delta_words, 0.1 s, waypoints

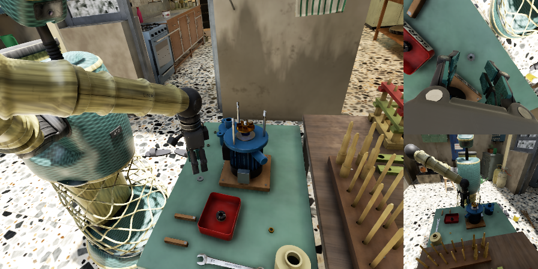R -81 512 576, -1 100 0, -26 0 97, 57. Camera 597, -7 57 82, 99 13 0

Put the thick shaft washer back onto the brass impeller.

R down 10 tipaway 0
